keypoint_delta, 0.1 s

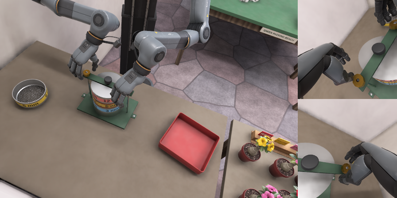R -168 637 554, -1 100 1, -72 0 -69, 50, tips 17 14 124, 27 80 125, 6 80 125, -16 80 121. L -9 634 446, -1 100 1, 72 0 69, 37, tips 17 -24 122, 26 -78 125, 6 -78 125, -15 -78 121. Base. Camera 1639, 12 82 57, 99 -14 0

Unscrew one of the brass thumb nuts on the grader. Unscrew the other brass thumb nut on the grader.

R502498501503501503497501496t500500500i500500500m500501500r500500500 L516501517506500506493500494t497509501i500500500m500501500r500500500 B500500501
